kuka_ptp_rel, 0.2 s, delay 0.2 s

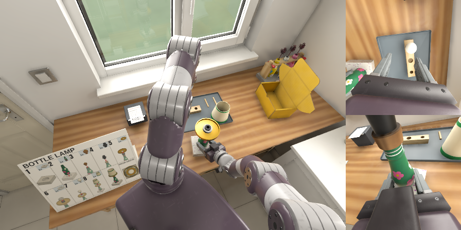R joints -42 60 63 42 -45 -51 13, 362 245 70, 15 87 -47, 98 -18 -1, 54. L joints 37 40 30 85 -23 24 -59, 381 470 158, -5 16 -99, 69 72 8, 62. Torso joints 911. Base. Head 50 56. Camera -10 58 905, 36 43 -83, 76 -64 0

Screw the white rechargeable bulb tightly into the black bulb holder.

R: PTP_REL {A1 0.05, A2 0.08, A3 -0.07, A4 -0.05, A5 -0.09, A6 0.02, A7 0.08}
R: GRIP(42.7)
L: PTP_REL {A1 2.06, A2 3.22, A3 -1.12, A4 -3.18, A5 4.84, A6 1.12, A7 -3.63}
